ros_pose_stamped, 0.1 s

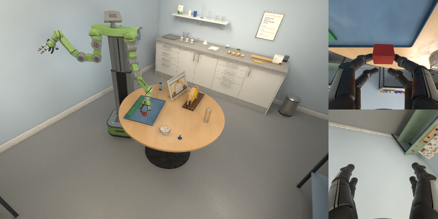R 267 -713 564, 24 -66 -71, 94 -3 34, 126, tips 18 -74 147, 18 74 147, -18 74 147, -18 -74 147. L 577 448 116, 52 -11 -85, 21 98 1, 41, tips 18 28 146, 18 -28 146, -18 -19 144, -18 19 145. Base. Camera 2052 775 1332, -79 -6 -61, -12 99 6
right_pose: {position: {x: 0.2673, y: -0.7127, z: 0.5644}, orientation: {x: 0.704, y: 0.599, z: -0.133, w: 0.357}}
right_gripper: {position: 0.1261}
right_thumb: {thumb_x: 0.0184, thumb_y: -0.0739, thumb_z: 0.1467}
right_index: {index_x: 0.0184, index_y: 0.0737, index_z: 0.1467}
right_middle: {middle_x: -0.0184, middle_y: 0.0737, middle_z: 0.1467}
right_ring: {ring_x: -0.0184, ring_y: -0.0737, ring_z: 0.1467}
left_pose: {position: {x: 0.5771, y: 0.4481, z: 0.1162}, orientation: {x: 0.103, y: 0.956, z: -0.026, w: 0.274}}
left_gripper: {position: 0.0407}
left_thumb: {thumb_x: 0.0183, thumb_y: 0.0283, thumb_z: 0.1464}
left_index: {index_x: 0.0184, index_y: -0.0284, index_z: 0.1461}
left_middle: {middle_x: -0.0184, middle_y: -0.0191, middle_z: 0.1441}
left_ring: {ring_x: -0.0184, ring_y: 0.0187, ring_z: 0.1445}
base: {forward: 0.0000, left: 0.0000, turn_left: 0.000}

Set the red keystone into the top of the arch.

right_pose: {position: {x: 0.2674, y: -0.7125, z: 0.5645}, orientation: {x: 0.704, y: 0.599, z: -0.133, w: 0.357}}
right_thumb: {thumb_x: 0.0184, thumb_y: -0.0738, thumb_z: 0.1467}
right_index: {index_x: 0.0184, index_y: 0.0736, index_z: 0.1467}
right_middle: {middle_x: -0.0184, middle_y: 0.0736, middle_z: 0.1467}
right_ring: {ring_x: -0.0184, ring_y: -0.0736, ring_z: 0.1467}
left_pose: {position: {x: 0.5669, y: 0.4639, z: 0.1637}, orientation: {x: 0.147, y: 0.950, z: -0.043, w: 0.273}}
left_gripper: {position: 0.0265}
left_thumb: {thumb_x: 0.0183, thumb_y: 0.0251, thumb_z: 0.1453}
left_index: {index_x: 0.0184, index_y: -0.0242, index_z: 0.1451}
left_middle: {middle_x: -0.0184, middle_y: -0.0237, middle_z: 0.1453}
left_ring: {ring_x: -0.0184, ring_y: 0.0227, ring_z: 0.1455}
base: {forward: 0.0000, left: -0.0001, turn_left: 0.000}
